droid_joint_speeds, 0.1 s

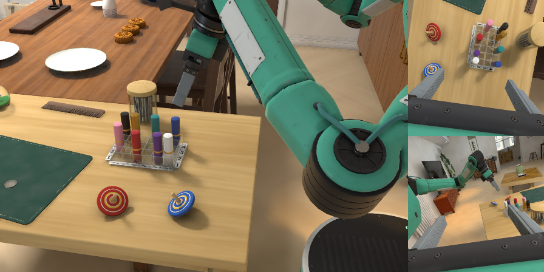R joints 14 54 4 117 -46 69 -46, 471 -261 321, 9 99 -7, 99 -10 -13, 110. L joints 66 39 -54 109 -119 101 54, 622 190 205, 35 -5 -94, -4 -100 3, 110. Torso joints 573. Camera 500 916 564, 10 -83 -55, -99 -13 1

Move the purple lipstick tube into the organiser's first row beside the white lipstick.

done
